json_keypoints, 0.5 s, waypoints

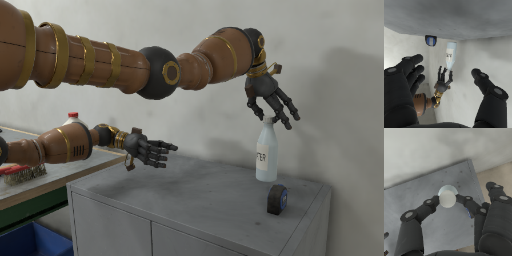R 851 -356 231, 42 -11 -90, -26 -97 0, 26, tips 0 -23 144, 23 79 144, 0 20 146, -23 79 144. L 723 -72 106, 35 -91 -21, 93 36 0, 96, tips 0 58 145, 23 -56 146, 0 -56 146, -23 -56 146. Camera -29 -672 406, 81 54 -22, 56 -83 -1
{"right": {"points": [800.6, -343.3, 339.5, 856.6, -334.3, 231.3, 844.9, -378.4, 231.2], "thumb": [0.0, -23.3, 144.1], "index": [23.0, 79.0, 144.3], "middle": [0.0, 20.0, 146.1], "ring": [-23.0, 79.0, 144.3]}, "left": {"points": [680.9, 37.9, 131.5, 776.9, -51.1, 106.5, 668.4, -92.4, 106.5], "thumb": [0.0, 57.8, 145.0], "index": [23.0, -56.0, 146.4], "middle": [0.0, -56.0, 146.4], "ring": [-23.0, -56.0, 146.4]}}

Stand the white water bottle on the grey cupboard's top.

{"right": {"points": [768.0, -175.1, 352.5, 778.1, -163.9, 232.5, 770.0, -193.9, 233.0], "thumb": [0.0, 6.4, 129.3], "index": [23.0, 78.7, 144.5], "middle": [0.0, -25.2, 118.1], "ring": [-23.0, 78.6, 144.5]}, "left": {"points": [681.2, 38.0, 131.8, 777.5, -50.9, 106.7, 668.3, -92.4, 106.8], "index": [23.0, -56.3, 146.4], "middle": [0.0, -56.3, 146.4], "ring": [-23.0, -56.3, 146.4]}}
